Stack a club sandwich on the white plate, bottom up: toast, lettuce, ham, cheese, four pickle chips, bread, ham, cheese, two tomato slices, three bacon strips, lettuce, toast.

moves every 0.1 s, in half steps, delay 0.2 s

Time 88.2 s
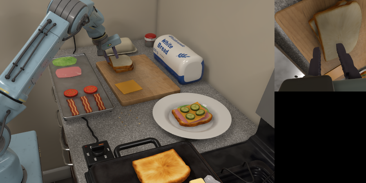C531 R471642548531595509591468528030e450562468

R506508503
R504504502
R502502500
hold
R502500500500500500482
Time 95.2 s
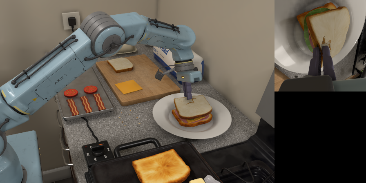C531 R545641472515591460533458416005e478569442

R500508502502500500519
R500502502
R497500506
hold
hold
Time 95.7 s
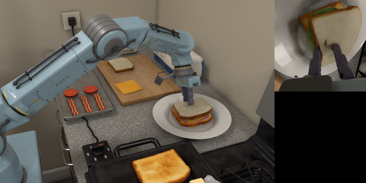C531 R545643473515591461533458415024e479570442

hold
hold
R497488508500500500506
R492476515
R479464520500498500500
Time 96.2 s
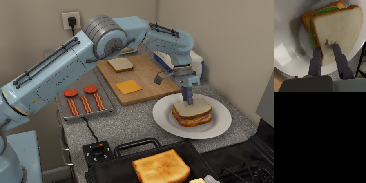C531 R544643473515591461533458415024e479570442

R467458520500492502500
R454462526499480504500
R445472533499468508500
R441480535501462510500
R439484535501462510500
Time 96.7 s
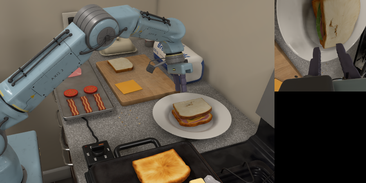C531 R536634480517591463543459419030e473564444

R439488537501462510500
R439490538501462508500
R439492535501464508500e481478493
R439494535501464510507e485482494
R441496535501464510500
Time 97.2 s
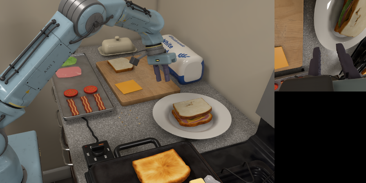C531 R518630490521593471574465442030e464553442

R439496537501462510500
R439496537501462510500
R439498537501462508500
R437500536501464508500
R437500536501464510500
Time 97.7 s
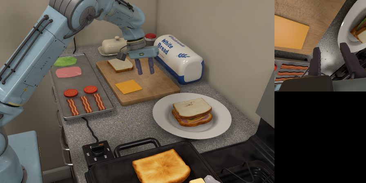C531 R502629500521595479592473472037e459549442

R439500537501464510500
R439500535501464510500
R439500537501462510500
R439502537501462508500e497502510
R439504535501464508500
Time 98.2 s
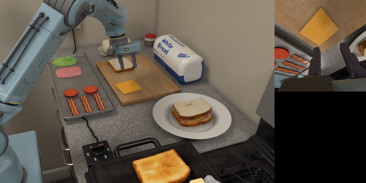C531 R486629509518597486598482502037e456547444

R439504535501464510500
R439504537501464510500
R439506537501462510500
R437508534501462510500
R439508535501464510500
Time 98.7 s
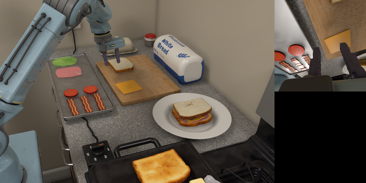C531 R470630519514599492593490536037e455548447

R439508537501464508500
R439510537501464508500
R437512534501462510500
R441512535501464510500
R441514535501464510500e502528531
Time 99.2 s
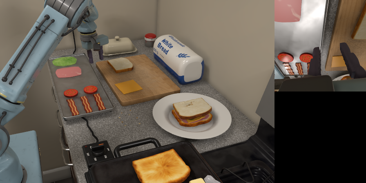C531 R453633529507600496575497566037e453552454

R439518535501464510500
R439524535501470508500
R441530535501480504500
R448538528500490502500
R465540518
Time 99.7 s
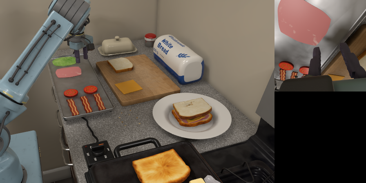C531 R435639539499600498550502587037e451560465

R485524510502500500500
hold
hold
hold
R500502500
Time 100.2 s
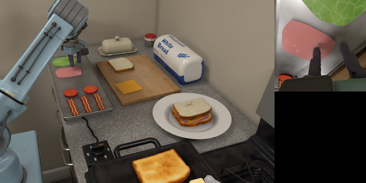C531 R430644542499600498548502587037e450564469

R500508500500502500500
R502516500500506500500
R502518500
R500516498
R498510498
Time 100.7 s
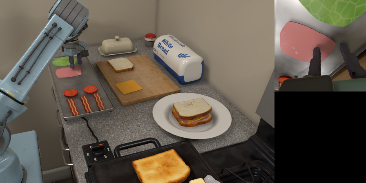C531 R431647542499600498551502586037e450565470

R500506500
hold
R500504500
hold
hold
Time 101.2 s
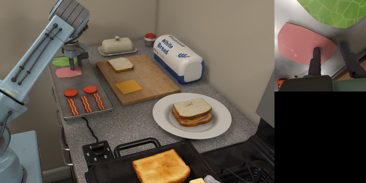C531 R431648542499600498551502586037e450565470

R500504500498500500493
hold
hold
hold
R500504500500500500488
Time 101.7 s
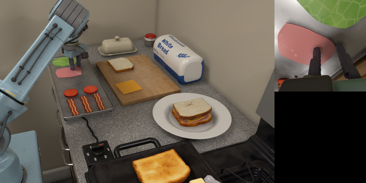C531 R431648542499600498551503586030e450565470

hold
hold
hold
R500504500500500500494
hold
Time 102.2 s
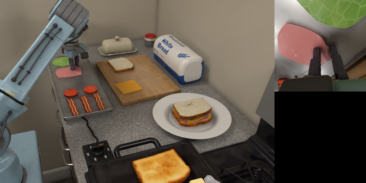C531 R431648542499600498551503586018e450565470

hold
hold
R500504500500500502493
hold
hold
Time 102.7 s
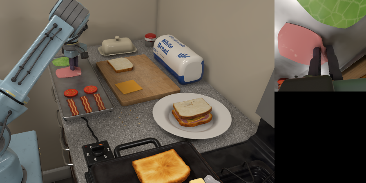C531 R430648542499600498551503586010e450565470

hold
hold
hold
R500498500
R500484500
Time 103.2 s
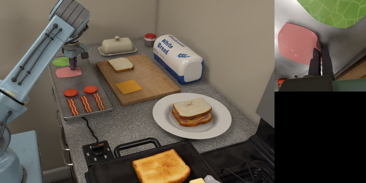C531 R431648542498600498551503586003e450565470

R498464498
R497446494
R493430489
R490420483
R488416480
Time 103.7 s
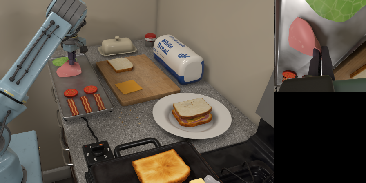C531 R430639541498600498551503586003e449562468

R490424483
R494440487
R495454491e494484485
R497472496
hold
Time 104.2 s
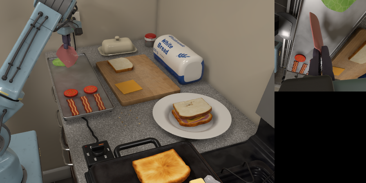C531 R428620537498600498551503586003e444551460

R500498500
hold
hold
hold
hold
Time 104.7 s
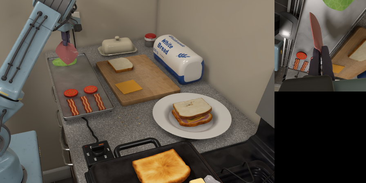C531 R427617536498600498551503586003e444550459

hold
hold
hold
hold
hold
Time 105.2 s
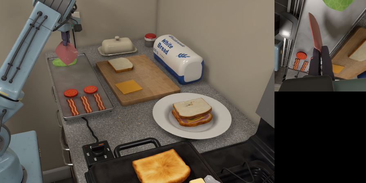C531 R427617536498600498551503586003e444550459

hold
R500500498
R511498489
R525496479
R543494463
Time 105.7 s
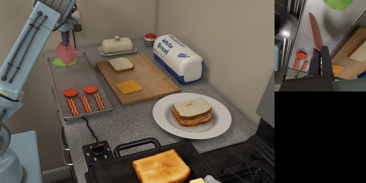C531 R428617535498600498551503586003e444549458

R555492451500498498500
R568492438
R575490431
R580490426e528476425
R580490424
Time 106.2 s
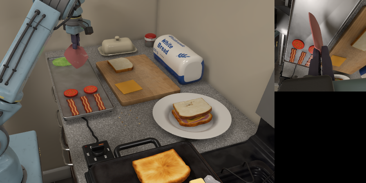C531 R444615521499600498550502586003e450543444

R580492426
R578492425500498498500
R578492425
R578492423
R578492425
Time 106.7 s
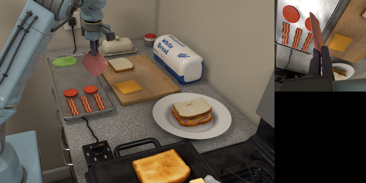C531 R465613500499600498550502587003e454537424

R578494423e512496441
R578494423
R578494423500498500500
R578494425
R580496424500500498500
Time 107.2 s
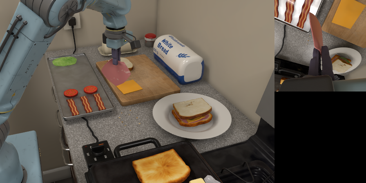C531 R486611480499600499549502587003e456536409

R580498424
R578496423
R580498426500498500500e521516458
R580500428e527520461
R584502428
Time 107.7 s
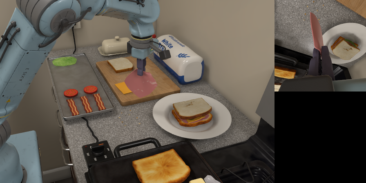C531 R508610459499600499549501587003e459538397

R586504430500500498500
R589510439
R593516453
R581532498500500500500
R563544542
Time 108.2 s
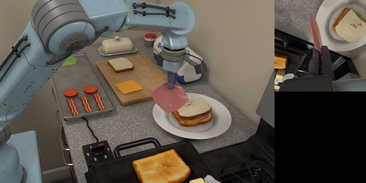C531 R529611443500600500548500588003e466543391

R548546567
R539544570
R534542565
R531544558
R526544550e531550540
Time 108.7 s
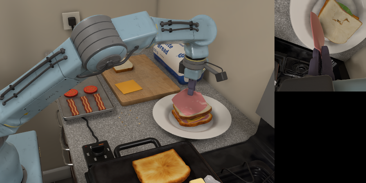C531 R545624456500600499548501588003e483560405

R521542543
R517540537
R516538530
R513534522
R508530515
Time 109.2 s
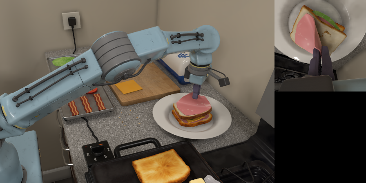C531 R550634467500600499548501588003e489570413

R505524511
R505520509502500500506
R503512504
R500504502500500500500
hold
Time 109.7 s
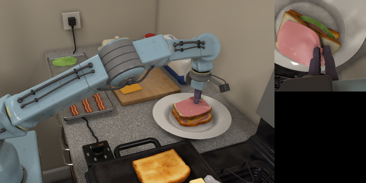C531 R552641470500600500548500588009e491577417

R500500500500500500513
R500498498
R500496500
hold
hold
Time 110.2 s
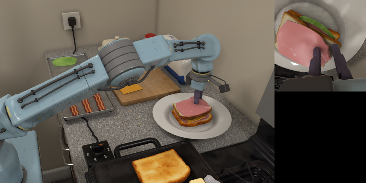C531 R552641470500600500548500588022e491577418

hold
R500486500
R498472500500502500500
R489458507500508500500
R480454514500516502500
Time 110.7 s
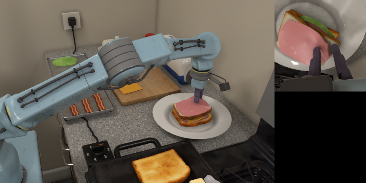C531 R552638470500600500548500588022e491575418

R467458522500526502500
R456470527500534502500
R450480532500536502500
R447486534500536502517e481474506
R445492535500538502500e483476506
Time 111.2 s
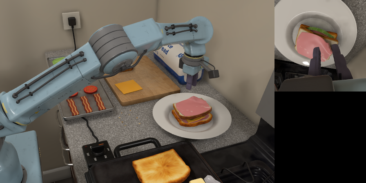C531 R544629475499600500566501575022e486569420

R445496535500538502500e483478508
R445498535500538502500
R445502535500538502500
R445506535500538502500
R445508535500538502500
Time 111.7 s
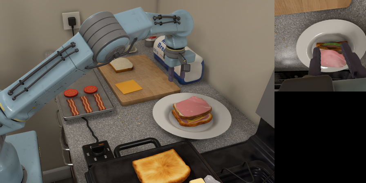C531 R530627485498600500588502547039e481562422

R445510533500538502500
R447512534500536502500
R447516534500538502500
R447518534500538502500
R450520532500536502500
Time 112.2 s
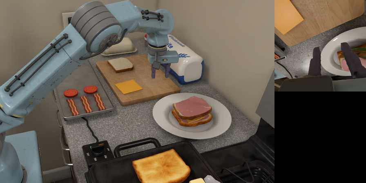C531 R513631495496600501599504510039e475557427

R450526532499538504500
R454532528500538502500e495504520
R458538527500534502500
R467544520500520502500
R478544513
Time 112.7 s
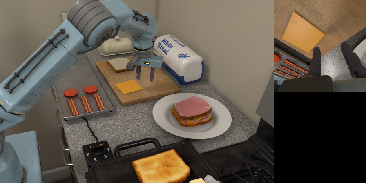C531 R502637502495600502598505479039e473556432

R489526507500502500500
hold
hold
hold
R500502500
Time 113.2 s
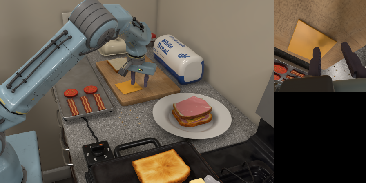C531 R497644505495600502596505472039e473558435

R500508498500498500500
R500516498
R500518498
R500514500
R500508500
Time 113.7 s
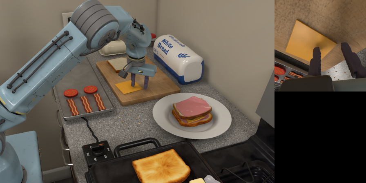C531 R498646505495600502596506473039e474559435

R500504500
R500504500
hold
hold
R500504500500500500493
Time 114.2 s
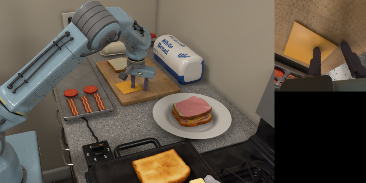C531 R497648505495600502596505473039e474560436

hold
hold
hold
R500504500500500500486
hold
